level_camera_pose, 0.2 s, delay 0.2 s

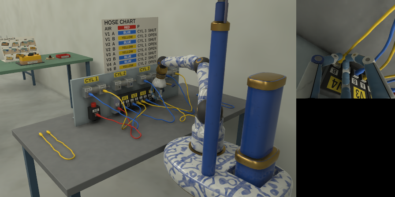R 55 582 1666, -14 98 15, -66 2 -75, 7, tips 0 -18 144, 8 3 141, -6 5 143. Base. Camera 647, 0 33 94, 100 0 0
R514646667486598515434502425007t500500500i500500500m500500500 B500500500

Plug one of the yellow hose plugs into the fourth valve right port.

R512645668480595522433503426000t500520489i489488490m510487488
